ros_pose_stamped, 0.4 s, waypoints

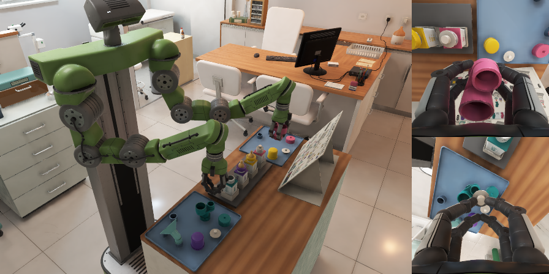R 475 48 171, 0 0 -100, 87 49 0, 10, tips 18 -12 146, 18 15 146, -18 5 147, -18 -6 146. L 481 534 172, 0 0 -100, -6 100 0, 22, tips 19 19 146, 18 -20 146, -18 -19 146, -18 19 145. Base. Camera 997 -611 952, -54 64 -55, 76 64 -1
right_pose: {position: {x: 0.4749, y: 0.0479, z: 0.1709}, orientation: {x: -0.504, y: -0.864, z: 0.000, w: 0.001}}
right_gripper: {position: 0.0105}
right_thumb: {thumb_x: 0.0182, thumb_y: -0.0116, thumb_z: 0.1463}
right_index: {index_x: 0.0184, index_y: 0.0149, index_z: 0.1461}
right_middle: {middle_x: -0.0184, middle_y: 0.0049, middle_z: 0.1465}
right_ring: {ring_x: -0.0184, ring_y: -0.0059, ring_z: 0.1464}
left_pose: {position: {x: 0.4809, y: 0.5344, z: 0.1716}, orientation: {x: -0.029, y: 1.000, z: 0.002, w: 0.001}}
left_gripper: {position: 0.0222}
left_thumb: {thumb_x: 0.0191, thumb_y: 0.0186, thumb_z: 0.1456}
left_index: {index_x: 0.0184, index_y: -0.0196, index_z: 0.1458}
left_middle: {middle_x: -0.0184, middle_y: -0.0194, middle_z: 0.1458}
left_ring: {ring_x: -0.0184, ring_y: 0.0193, ring_z: 0.1453}
base: {forward: 0.0000, left: 0.0000, turn_left: 0.000}

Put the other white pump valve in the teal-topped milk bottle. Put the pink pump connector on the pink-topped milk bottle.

right_pose: {position: {x: 0.4732, y: 0.0489, z: 0.1718}, orientation: {x: -0.508, y: -0.862, z: 0.001, w: -0.001}}
right_gripper: {position: 0.0000}
right_thumb: {thumb_x: 0.0182, thumb_y: -0.0026, thumb_z: 0.1416}
right_index: {index_x: 0.0184, index_y: 0.0002, index_z: 0.1398}
right_middle: {middle_x: -0.0184, middle_y: -0.0100, middle_z: 0.1381}
right_ring: {ring_x: -0.0184, ring_y: 0.0092, ring_z: 0.1388}
left_pose: {position: {x: 0.4791, y: 0.5354, z: 0.1720}, orientation: {x: -0.024, y: 1.000, z: -0.002, w: 0.000}}
left_gripper: {position: 0.0076}
left_thumb: {thumb_x: 0.0176, thumb_y: -0.0031, thumb_z: 0.1363}
left_index: {index_x: 0.0204, index_y: 0.0134, index_z: 0.1298}
left_middle: {middle_x: -0.0164, middle_y: 0.0136, middle_z: 0.1297}
left_ring: {ring_x: -0.0164, ring_y: -0.0117, ring_z: 0.1294}
base: {forward: -0.0163, left: -0.0016, turn_left: 0.193}
